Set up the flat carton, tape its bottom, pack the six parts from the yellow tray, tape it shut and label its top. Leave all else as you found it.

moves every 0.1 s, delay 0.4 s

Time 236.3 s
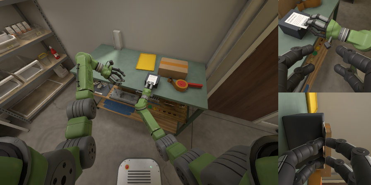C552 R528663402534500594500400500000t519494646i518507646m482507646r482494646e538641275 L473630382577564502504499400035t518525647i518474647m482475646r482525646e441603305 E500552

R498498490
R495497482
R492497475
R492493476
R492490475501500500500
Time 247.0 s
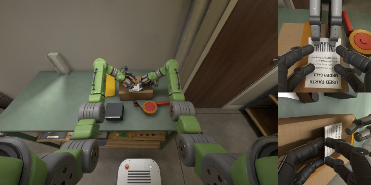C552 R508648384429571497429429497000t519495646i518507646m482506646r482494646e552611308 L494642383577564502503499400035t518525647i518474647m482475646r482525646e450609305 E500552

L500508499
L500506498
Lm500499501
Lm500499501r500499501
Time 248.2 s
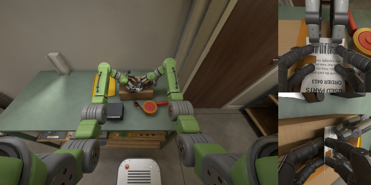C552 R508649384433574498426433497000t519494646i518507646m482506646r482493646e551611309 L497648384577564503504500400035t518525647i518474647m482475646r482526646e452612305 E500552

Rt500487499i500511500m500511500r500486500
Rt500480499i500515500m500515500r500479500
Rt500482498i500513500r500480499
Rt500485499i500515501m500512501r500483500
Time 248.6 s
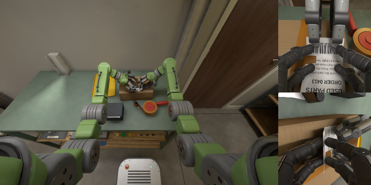C552 R508649384433574497426433497001t519492647i518509647m482508646r482491646e551611309 L497648384577564503504500400035t518525647i518474647m482475646r482526646e452612305 E500552

Rt500488501i500515502m500512502r500485501
Ri500507503m500505502r500491502
R503500499t500499502i500498501m500497500r500501501 Li500502500
Rt500503501i500492499m500491498r500508499
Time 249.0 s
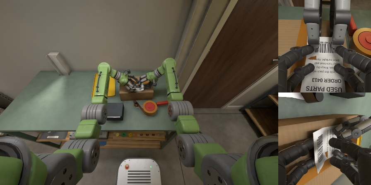C552 R508649384433574498426433497022t519478645i518516645m482517645r482478645e552611309 L497648384577564503504500400036t518526647i518474647m482474647r482525647e452612305 E500552

R502499499t500506500i500491497m500490497r500511497
R501497500t500503500i500495498m500494498r500507498
R501496500t500502500i500498500m500498500r500504499 Lm500499500r500500501
R502495499t500500501i500501502m500501502r500501501 Li500499500
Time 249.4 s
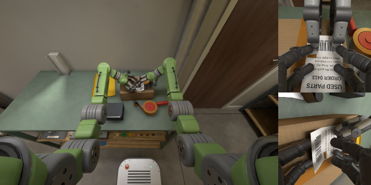C552 R508648384433575498425433497026t519475644i518517645m482518645r482476645e552610309 L497648384577563503504500400037t518526647i518473647m482474647r482525647e452612305 E500552

R502495499t500496502i500514503m500514503r500492502 Lm500500501
R502496500t500495502i500515503m500515503r500490502 Lr500501500
Rm500512502r500491501
Ri500510502m500507501r500494500 Li500501500
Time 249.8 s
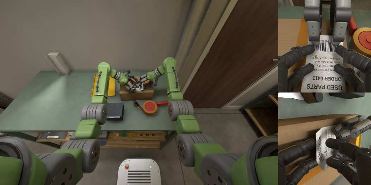C552 R508648384433574497426433497014t519480644i518510643m482510643r482483644e552610309 L497648384577564503504500400034t518526647i518475647m482474647r482525647e452612305 E500552

Ri500510502m500506501 Li500501500
Ri500511502m500506501
Ri500512502
R503498499i500512502m500505501r500499499 Li500502500
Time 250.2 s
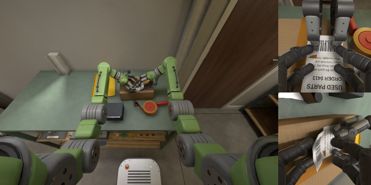C552 R509647384433574497426433497026t519476647i518518645m482521646r482475647e552610309 L497648384577564503504500400036t518525647i518474647m482474647r482525647e452612305 E500552

R506497499i500513502m500505501r500500499
R510496500i500512502 Lr500500501
R514495500i500511502m500504501r500501499
R515491500 Lm500499500
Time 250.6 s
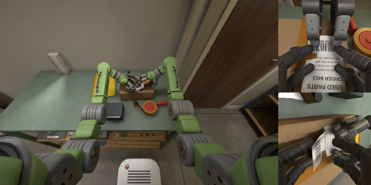C552 R509647384433574497426433497029t519475647i518520645m482524646r482472647e552610309 L497648384577564503504500400036t518525646i518474647m482474647r482526646e452612305 E500552

R514488500i500499500m500498500r500501499 Lm500500499
R507493500i500493499m500497499r500501500 Li500499500
Ri500492499m500497499
R499500499 Lr500502501
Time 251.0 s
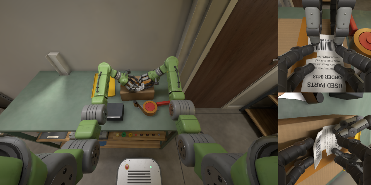C552 R511646384433574497426433497040t519475647i518531647m482528647r482473647e553609309 L498648384577563503504500400034t518525647i518475647m482474647r482525647e452612305 E500552

Rm500499500 Lm500502500
Lr500502501
R500499500 L500505498
R502498500 L505499498
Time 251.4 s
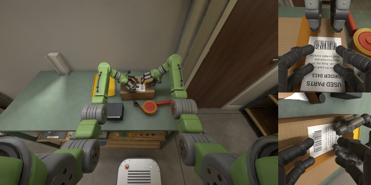C552 R515643385433574497426433497036t519475647i518528647m482526647r482474647e554607310 L497648384577564503504500400035t518525647i518475647m482473646r482524646e451612305 E500552

R501497500 L508493499r500502501
R489500499 L497490499
R477504498 L482492498r500500499
R478509497 L480500497m500499500
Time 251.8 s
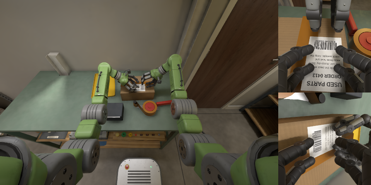C552 R515643384433574497426433497034t519475647i518525647m482525647r482475647e554607310 L498648384577564503504499400035t518525647i518474647m482474646r482525647e452612305 E500552

R486511497 L487506497
R494512498 L495510498
R499510499 L500509499
R502506499 L501506499
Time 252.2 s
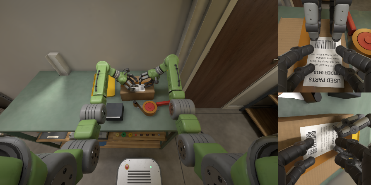C552 R509644384433574497426433497034t519475647i518525647m482525647r482475647e552608309 L494646383576564503504499400035t518525647i518474647m482475646r482526647e451610304 E500552

Lm500499501r500499501
Rt500497501
Lr500499501
R500502499t500496501r500497501
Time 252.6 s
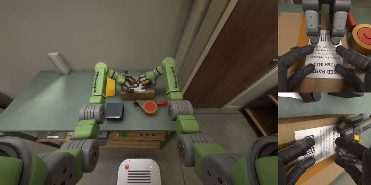C552 R507648384433574497426433497032t519477646i518525647m482525647r482476646e551610309 L493648384577564503504500400035t518525647i518474647m482475646r482526646e450611305 E500552

Rt500495501 Lr500498501
Lm500498501
R500504499t500494501r500496501
R500505499
hold
R500505500t500493502r500495502
Rt500492502r500494502 Lr500498500
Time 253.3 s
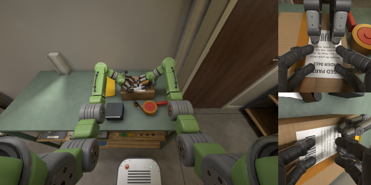C552 R507648385433574498426433497032t519477646i518525647m482525647r482477646e551610309 L492648384577564503504500400035t518525647i518474647m482475647r482526647e450611306 E500552

hold
R500503499t499488502i500502500m500502500r500491501 L501504499t500503500i500498500m500496500r500501500
R503494499t499481502i500508500m500508500r500483501 L498495499t500508500i500492500m500489500r500508500
R508482500t499474501i500512500m500512500r500476500 L492483499t500512500i500488500m500482500r500515500
R518472500t500476500i500510500m500510500r500479500 L482470499m500487500r500513500e492492503
R528465498t500489499r500496500e506491503 L472465496m500496500r500506500e487486504
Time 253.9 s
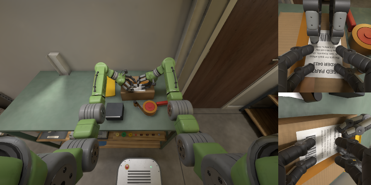C552 R507648385433574498426433497032t519477646i518525647m482525647r482477646e551610310 L492648384577564503504500400035t518526647i518474647m482475647r482525647e450611306 E500552

R537461498t501505500r500505500e508495505 L464462495e483479505
R542460499t501511500r500507500 L460462496m500502500
R545460501i500501500 L458462497
R542463501r500502500 L461465498
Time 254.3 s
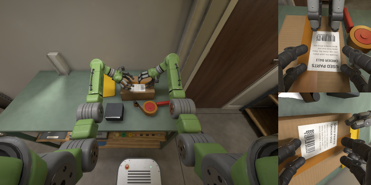C552 R512640384433574497426433498069t518451647i518536647m482536647r482454647e552607308 L487640383577564503504499400058t518537647i518463647m482460647r482538647e448609304 E500552

R526477500 L476479498
L492492498
hold
R500499498
